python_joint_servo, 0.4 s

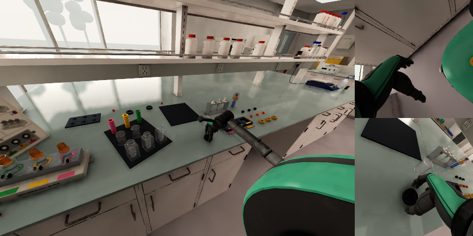R joints 1 54 12 101 33 -72 40, 473 -520 872, 0 1 -100, 81 -58 0, 64, tips 15 7 124, 24 86 126, 7 86 125, -10 40 66, -22 39 59. L joints -25 9 0 60 3 0 -4, 131 312 419, -13 16 -98, -99 7 14, 96, tips 15 12 123, 21 -106 124, 4 -106 125, -13 -107 122, -28 -104 102. Torso joints 269. Base. Head -32 28. Camera 122 -48 1343, 70 -47 -54, -53 -85 5
right.servo_j([0.009, 0.949, 0.206, 1.766, 0.576, -1.248, 0.691])
right.gripper.move(0.064)
right.move_thumb(0.015, 0.007, 0.124)
right.move_index(0.024, 0.086, 0.126)
right.move_middle(0.007, 0.086, 0.125)
right.move_ring(-0.010, 0.040, 0.066)
right.move_little(-0.022, 0.039, 0.059)
left.servo_j([-0.430, 0.165, 0.007, 1.040, 0.060, -0.004, -0.071])
left.gripper.move(0.096)
left.move_thumb(0.015, 0.012, 0.123)
left.move_index(0.021, -0.106, 0.124)
left.move_middle(0.004, -0.106, 0.125)
left.move_ring(-0.013, -0.107, 0.122)
left.move_little(-0.028, -0.104, 0.102)
torso.move(0.269)
base.move(0.000, 0.000, 0.000)
head.move(-0.558, 0.490)

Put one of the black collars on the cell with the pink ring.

right.servo_j([0.004, 0.942, 0.203, 1.762, 0.568, -1.237, 0.692])
right.move_middle(0.007, 0.087, 0.125)
right.move_little(-0.021, 0.039, 0.059)
